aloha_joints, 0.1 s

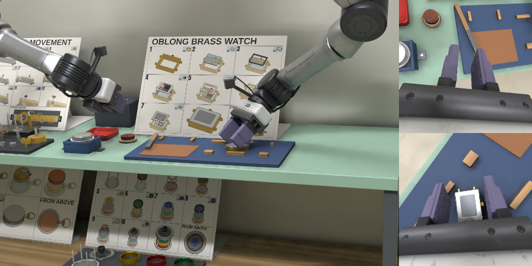R joints 35 33 -92 84 103 -55 74, 260 -91 894, -54 54 -65, 70 71 0, 50. L joints 16 53 -108 125 124 76 103, 180 184 993, 79 -21 -58, -26 -97 -1, 22. Torso joints 613. Base. Camera -1285 -562 1331, 91 33 -25, 33 -94 -5
[0.276, 0.916, -1.893, 2.188, 2.161, 1.329, 1.797, 0.23, 0.613, 0.584, -1.605, 1.462, 1.794, -0.954, 1.299, 0.53, 0.613, 0.000, 0.000, 0.000]

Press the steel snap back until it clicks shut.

[0.276, 0.916, -1.893, 2.188, 2.161, 1.329, 1.797, 0.23, 0.625, 0.602, -1.598, 1.477, 1.801, -0.967, 1.299, 0.53, 0.613, 0.000, 0.000, 0.000]
